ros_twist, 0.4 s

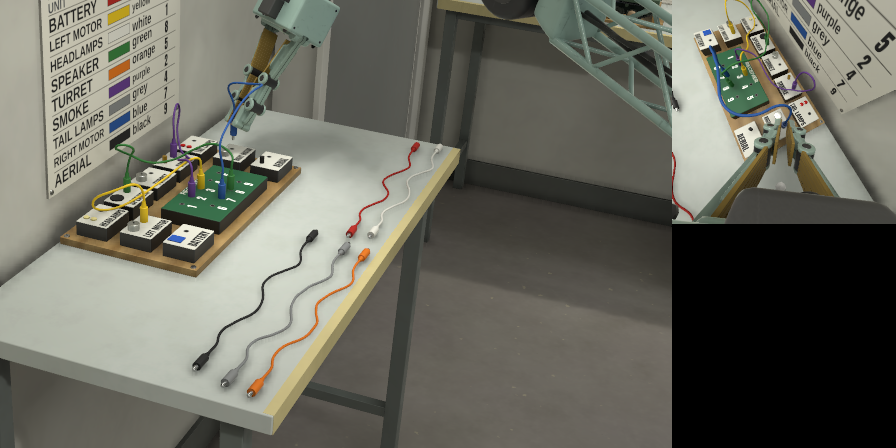R 1022 -492 877, 28 41 -87, 82 -57 -1, 11. Camera 310 1178 1577, 27 -86 -44, -94 -34 8

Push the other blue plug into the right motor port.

twist: {linear: {x: 0.000, y: 0.001, z: -0.038}, angular: {x: 0.00, y: -0.01, z: 0.00}}
gripper: {position: 0.000}
